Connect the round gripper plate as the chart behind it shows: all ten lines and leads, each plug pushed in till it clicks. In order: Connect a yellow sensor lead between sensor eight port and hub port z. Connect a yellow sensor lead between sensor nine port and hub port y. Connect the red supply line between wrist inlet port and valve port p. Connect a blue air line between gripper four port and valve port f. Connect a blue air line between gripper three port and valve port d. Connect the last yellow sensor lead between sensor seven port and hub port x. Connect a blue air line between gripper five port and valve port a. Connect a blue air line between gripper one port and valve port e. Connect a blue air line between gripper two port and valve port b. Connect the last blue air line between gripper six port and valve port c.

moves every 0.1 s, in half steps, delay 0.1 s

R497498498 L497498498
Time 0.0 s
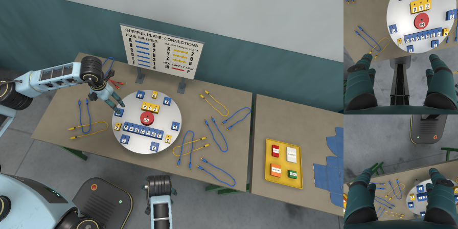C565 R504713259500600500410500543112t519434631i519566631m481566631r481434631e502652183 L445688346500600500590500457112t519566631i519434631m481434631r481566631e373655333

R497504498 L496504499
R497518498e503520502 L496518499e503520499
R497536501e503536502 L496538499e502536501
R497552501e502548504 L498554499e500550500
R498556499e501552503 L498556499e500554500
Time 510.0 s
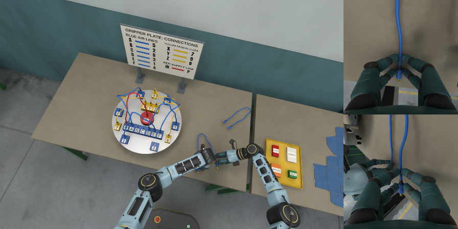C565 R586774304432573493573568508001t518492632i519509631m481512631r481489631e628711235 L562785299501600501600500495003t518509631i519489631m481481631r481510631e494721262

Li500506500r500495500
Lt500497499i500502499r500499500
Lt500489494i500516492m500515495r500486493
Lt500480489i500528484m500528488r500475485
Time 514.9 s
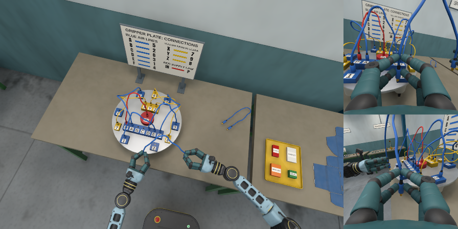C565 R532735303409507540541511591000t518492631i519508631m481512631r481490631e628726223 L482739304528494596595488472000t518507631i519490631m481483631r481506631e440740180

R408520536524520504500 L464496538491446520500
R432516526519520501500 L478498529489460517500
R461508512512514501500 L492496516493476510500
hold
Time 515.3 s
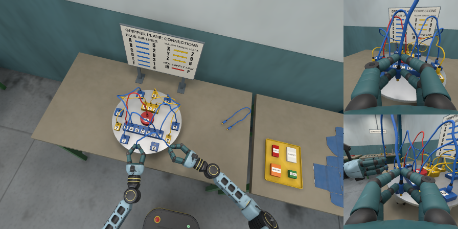C565 R516738310413499550550502587000t518492631i519508631m481512631r481490631e614735225 L475739311498499600600499502000t518507631i519490631m481484631r481506631e437742191

L500498500
R499500497501502498500
hold
hold
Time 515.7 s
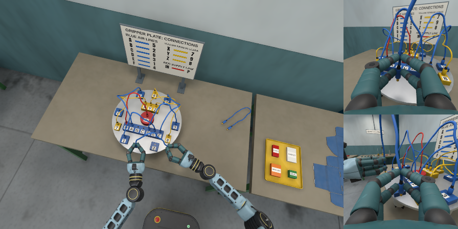C565 R515739310415498552552501585000t518492631i519508631m481512631r481490631e614735225 L475739312495500600600500505000t518507631i519490631m481484631r481506631e437742192

R501498498
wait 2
L504498498
R504498498
hold
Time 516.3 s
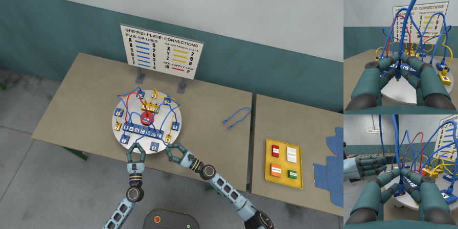C565 R515739310415498552552500585000t518492631i519508631m481512631r481490631e614735225 L475739312495500600600500505000t518507631i519491631m481484631r481506631e437742192

hold
hold
R498498499 L500500500
R489500505 L501500513501500498500
R478500511 L501502527501502496500
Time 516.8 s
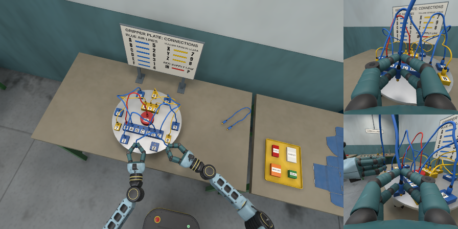C565 R515739310415498552552500585000t518493631i519508631m481512631r481490631e613735225 L475739312495500600600500505000t518507631i519491631m481484631r481506631e437743192

R463502519501500498500 L500504546503502492500
R455504523 L497506558503502492500
R452506525 L497508568503502492500
R454506525501500498500 L498506571503502492500
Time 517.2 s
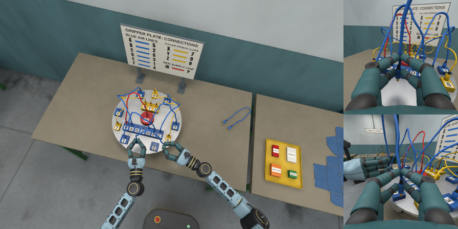C565 R509739314414499552552500586000t518493631i519508631m481512631r481490631e606735229 L475740321496498600600496504000t518506631i519491631m481484631r481506631e439745200

R462508520 L499504572502502494500
R469510517 L499504569
R477514513 L499504565
R482518509 L500506560
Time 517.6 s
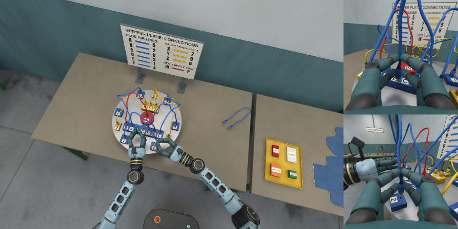C565 R502741318414499552552499586000t518493631i519508631m481512631r481490631e597735231 L474741334497497600600492503000t518506631i519491631m481484631r481506631e442747211

R487518505 L500506546
R492516502 L502506533
L502504516
R499504497
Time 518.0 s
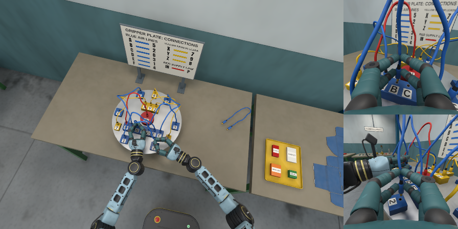C565 R499745320414499552552499586000t518493631i519508631m481512631r481490631e593736231 L474742342497497600600492503000t518506631i519490631m481484631r481506631e444747217

hold
hold
R506504495 L499506494
R507510493 L498512492501500498500
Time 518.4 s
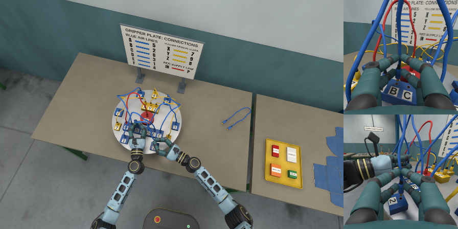C565 R499745319414499552552499586000t518493631i519508631m481512631r481490631e593737230 L474743342497497600600492503000t518506631i519491631m481484631r481506631e444747217

R504514493 L499514494
R498514499 L499512502
R494512501 L500512507
R493510503 L502510508
